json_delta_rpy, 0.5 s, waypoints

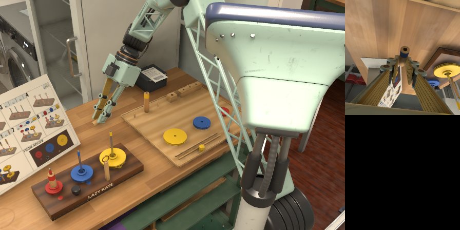R 812 64 95, -4 57 -82, -100 -7 0, 21. Base. Camera -236 603 1012, 59 -52 -62, -64 -77 4

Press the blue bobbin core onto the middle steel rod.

{"arm": {"position": {"x": -70.3, "y": 77.3, "z": 53.9}, "rotation": {"roll": -35.5, "pitch": -0.6, "yaw": -0.7}, "grip": 0.00}, "base": {"forward": 0.0, "left": -0.1, "turn_left": 0.0}}
